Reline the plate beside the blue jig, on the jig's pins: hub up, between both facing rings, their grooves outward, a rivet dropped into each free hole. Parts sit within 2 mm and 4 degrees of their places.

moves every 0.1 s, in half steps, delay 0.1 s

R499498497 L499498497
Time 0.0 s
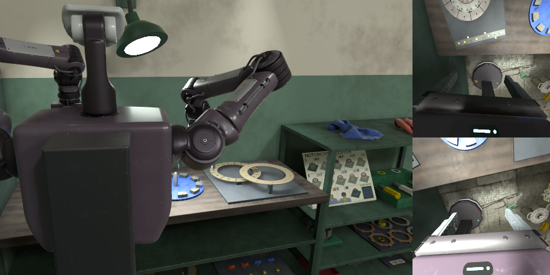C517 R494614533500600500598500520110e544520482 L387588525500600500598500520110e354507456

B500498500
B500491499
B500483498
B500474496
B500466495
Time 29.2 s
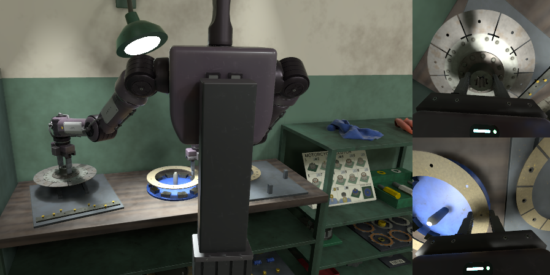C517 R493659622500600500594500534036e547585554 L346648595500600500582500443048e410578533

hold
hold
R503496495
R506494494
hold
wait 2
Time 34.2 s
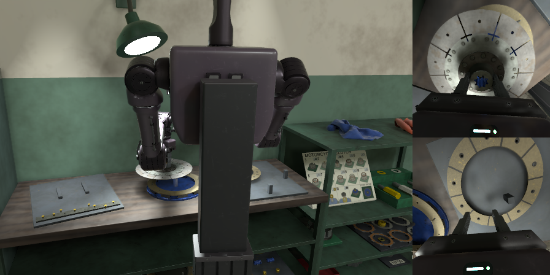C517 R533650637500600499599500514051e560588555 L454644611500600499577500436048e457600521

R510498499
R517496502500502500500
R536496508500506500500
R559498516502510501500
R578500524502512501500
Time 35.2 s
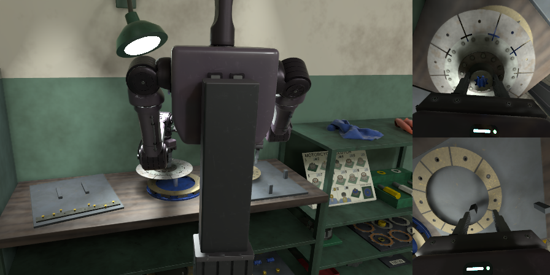C517 R561651647499600500600501500051e571582561 L454644611500600499577500436048e457600521

R535510507502506501500
R515516501
R504512497501500498500
hold
R498500495
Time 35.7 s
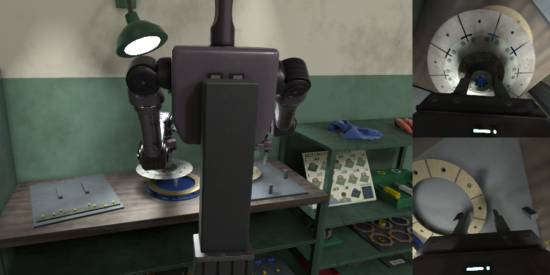C517 R570655650499600500600501495051e576578565 L454644611500600499577500436048e457600521

R498498495
hold
hold
hold
R494496494
hold
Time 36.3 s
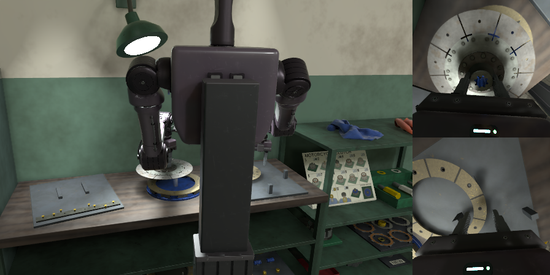C517 R570655650500600500600500495051e575579564 L454644611500600499577500436048e457600521

hold
hold
L512494499
L525496500
L536496501502502501500
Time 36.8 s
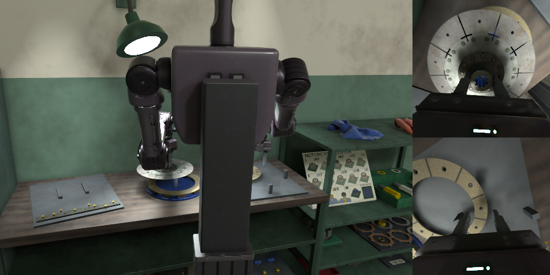C517 R569655650500600500600500496051e575579564 L456644611500600499577500436048e457600522

L541498504
L544500503501502498500
L539504503501502498500
L522514501500502500500
L507522499
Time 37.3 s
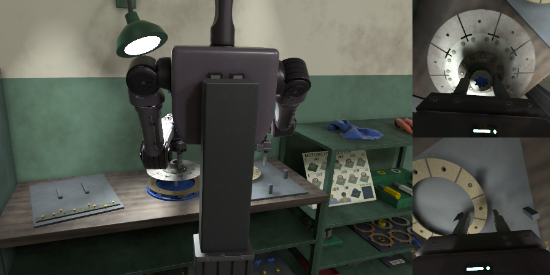C517 R570655650500600500600500495051e575579564 L467646613500600500576500435048e459599523

L499524497
L499522497
L498522495
L499520497
L499516497
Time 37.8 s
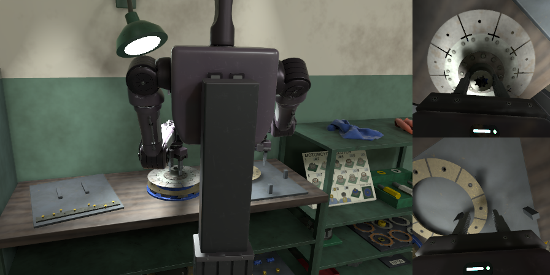C517 R569655650500600500600500496051e575579564 L467654613500600500576500435048e457599523

L501512498
L499510497
L499510497
L498510499
L498510499
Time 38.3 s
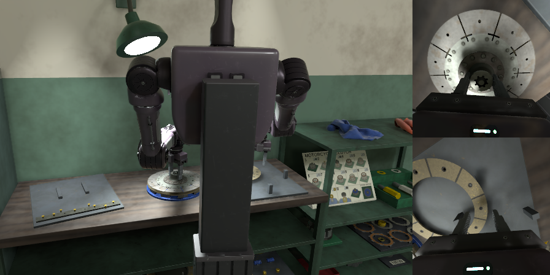C517 R569655650500600500600500496051e575579564 L467660613500600500576500435048e456599523

L498502499
hold
hold
R498506495 L498498499502500501517
R498518495
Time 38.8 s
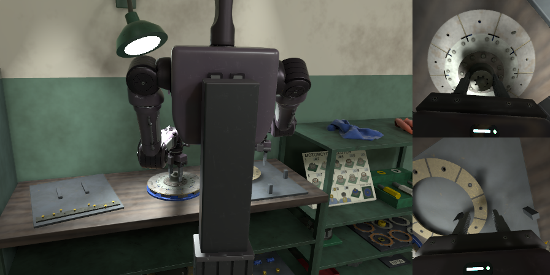C517 R569655650500600500600500495051e575579564 L467662613500600499576500435048e456599523

R498532495
R498542495
R497534496
R497520496
R498508495
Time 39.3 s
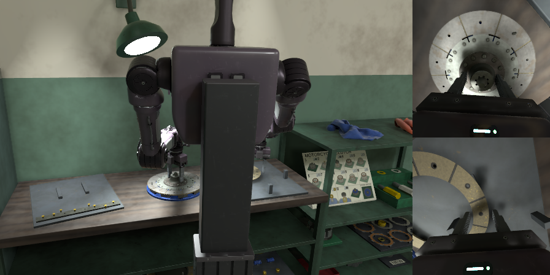C517 R569665650500600500600500495051e574576567 L467661613499600500576501435065e456599523

hold
hold
R501496494500500500475
hold
hold
hold
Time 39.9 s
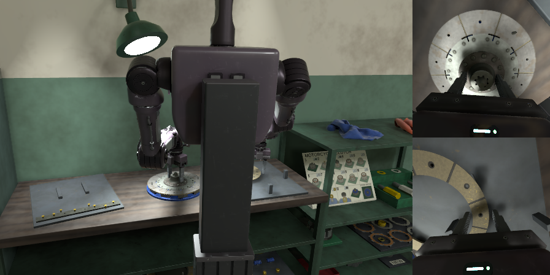C517 R569666650500600500600500496051e574575568 L467662613499600500576501435065e456599523

R498494495
hold
R498494495 L499496497
R498484495 L499486497
R498468495 L499470497
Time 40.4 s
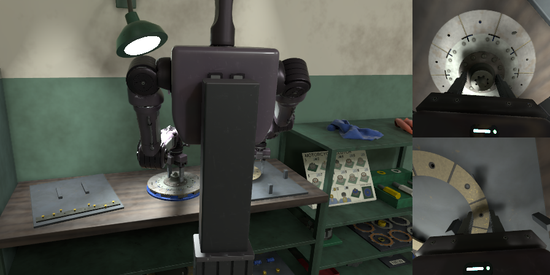C517 R569666650500600500600500496036e574575568 L467661613499600500576501435065e456599523

R498448495 L500448496
R497432494 L497434494500502500460
R490432493e500504496 L484442484500502500460
R479446489500498500500 L467464473498502499460
R455466482500494500500 L449488456498504499460
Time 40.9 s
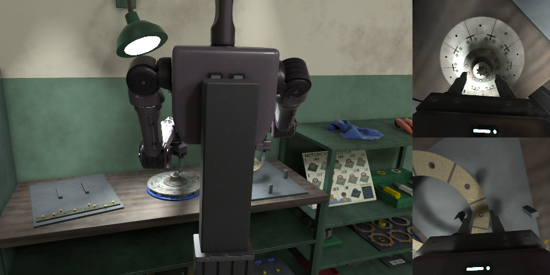C517 R568651649500600500600500496036e575580563 L464648611499600500575501434056e458600520

R433486473500490500500 L431504442500506500471
R413492467500486500500 L420510434500508500500
R405494462500486500500 L415510431500508500500
R402494463500486500500 L416510432500508500500
R402496463499486502500 L419510431500508500500
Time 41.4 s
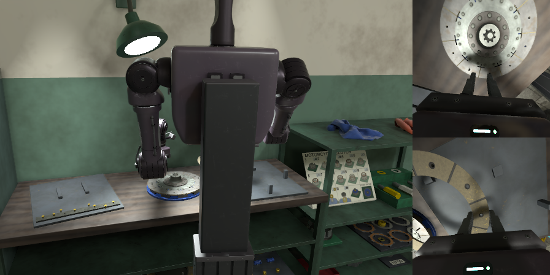C517 R550648643500600500600500505036e567586558 L447649597500600500571500430025e458603508

R404496464499484502500 L419510431500508500500
R404496464500486500500 L418512433500508500500
R404494464500486500500 L418512433500510500500
R404494464499484502500 L417510430499510502500
R405496462499486502500 L421510432499508502500
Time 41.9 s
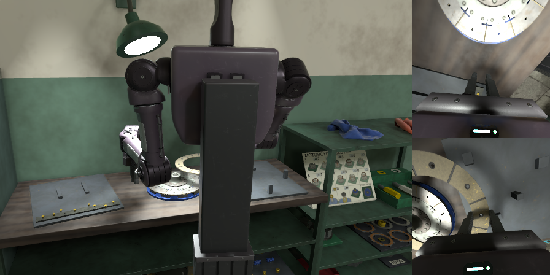C517 R523647633500600500598499519036e556588553 L424652578501600500565500424020e462603498

R405496462500486500500 L429512439500506500500
R410496465502486501500 L445524454502504501500
R420500470501488503500 L466536470
R444516477499490502500 L484536484499502502500
R466530486 L496528495
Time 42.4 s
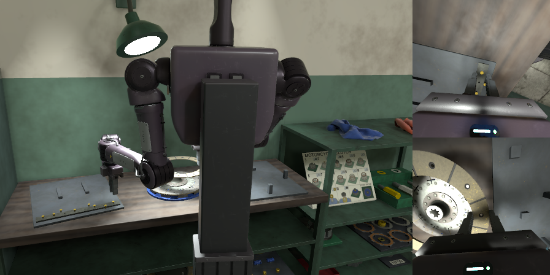C517 R498647624500600500595500532036e546587552 L407658564500600501561500421020e463603495

R489536494 L503514499
R501536498e504488518
R504532497
R501524498
R500512496
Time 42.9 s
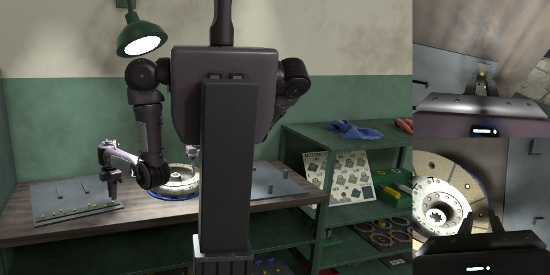C517 R493656622500600500594500534036e546585555 L406662564500600500560500420020e460603493

L501500498
hold
hold
R503498499
hold
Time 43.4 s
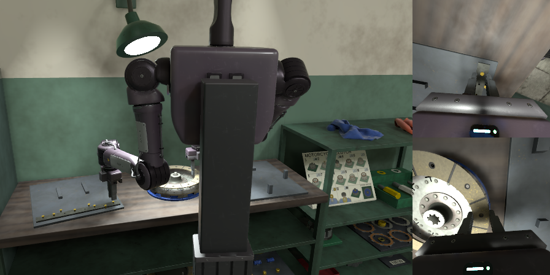C517 R493658622500600500594500534036e546584555 L406663564500600500560500420020e460603493

hold
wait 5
R504498500
hold
R505498498
hold
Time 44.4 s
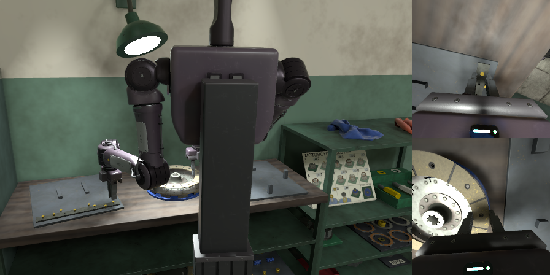C517 R493658623500600500594500534036e546584555 L406662564500600500560500420020e460603493

hold
hold
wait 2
R503504499 L504506497
R503510499 L504516497
R503512499 L504522497
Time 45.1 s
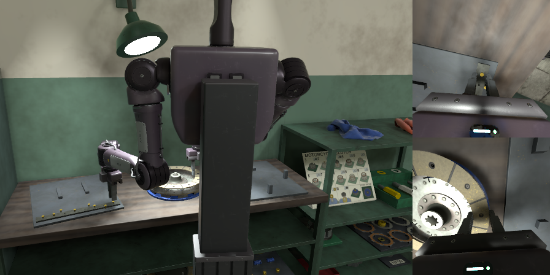C517 R494659623500600500594500534036e546584555 L406664563500600500561500420020e460603493

R503512499 L505520496500500500480
R501512498
R501512498
R502512496 L501498498
R503512499
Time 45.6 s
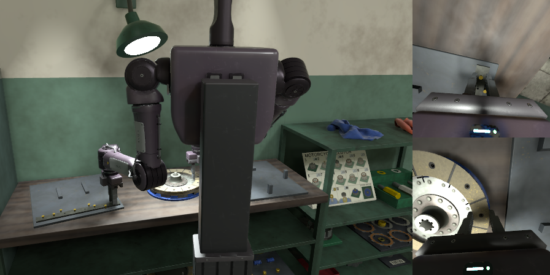C517 R493663623500600500594500534036e546583557 L407667563500600500561500420013e458603492

hold
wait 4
L503496499
L502484501
L503470499
L501462498
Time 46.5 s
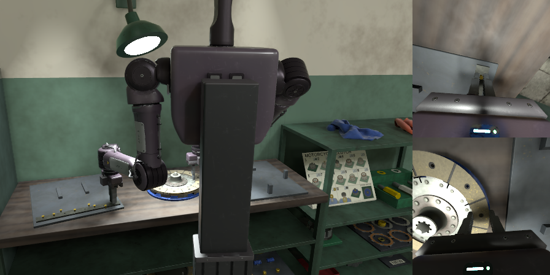C517 R494664623500600500594500534036e546583557 L407666563500600500561500420008e459603492

L503464499
L503478499
L501492498
L501498498
hold
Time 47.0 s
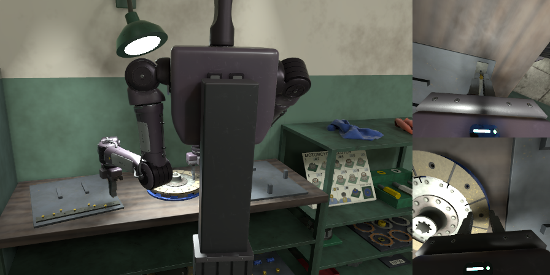C517 R494664623500600500594500534036e546583557 L407659563500600500561500420008e462603494

hold
hold
hold
L501500498
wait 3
R501500498500500500510 L505490503
R501500498500500500509 L514482508
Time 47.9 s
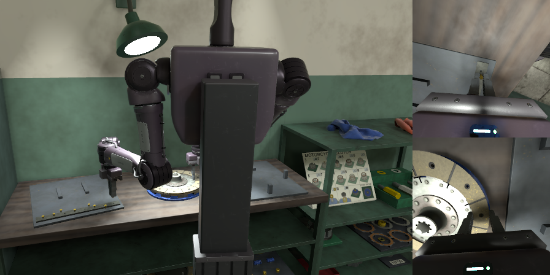C517 R494664623500600500594500534036e546582557 L407659563500600500561500420008e462603495

L537478520
L558480531
L574488540
L582492547
L587494549
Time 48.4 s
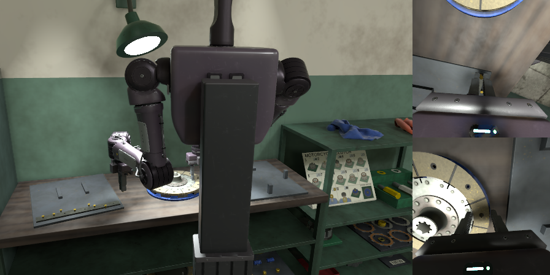C517 R493664623500600500594500534045e545582557 L418655570500600500561500420008e463603494

R504498497 L587496549
R504486497 L583498548
R502472496 L577502542
R502452496 L570504535
R506438497 L562506533
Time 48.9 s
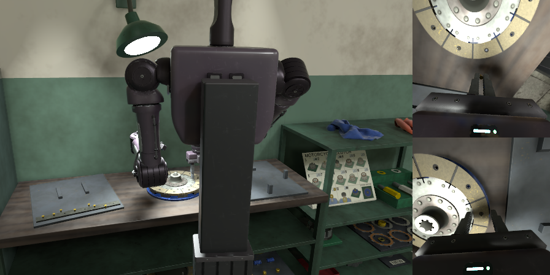C517 R493662623500600500594500534045e546583556 L440655584500600500561500421008e459603496

R523444499500504500500 L546512525
R544458499500508500500 L530516516
R573474499500512500500 L517516507
R595484501500516500500 L508512502
R606490503500518500500 L503506499
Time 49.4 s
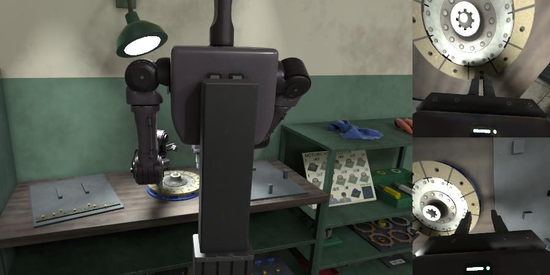C517 R505649623500600500596500528045e551591548 L451659590500600500561500420008e456603500

R607488504500518500500
R606488501498518499500
R606488503498518499500
R606488503500520500500
R604488502501518498500
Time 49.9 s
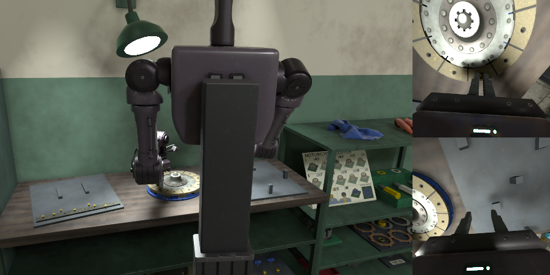C517 R532646625499600500599501512045e555595543 L451660590500600500561500420008e456603500

R597488502501516498500
R586490501500516500500e516498509
R564492500500512500500
R538494500
R517496498499502497500
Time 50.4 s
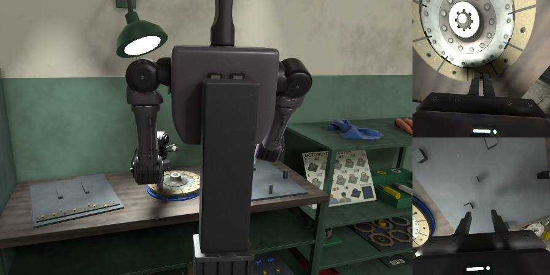C517 R556644626499600500600501497045e559596541 L452660590500600500561500420008e456603500

hold
hold
hold
hold
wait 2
R498500499
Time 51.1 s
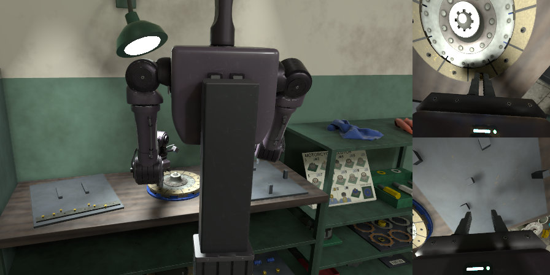C517 R558643626500600500600500496045e560596542 L452660590500600500561500420008e456603500

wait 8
L499500497
hold
hold
L499498497
hold
hold
hold
hold
hold
L498506499
L498512499
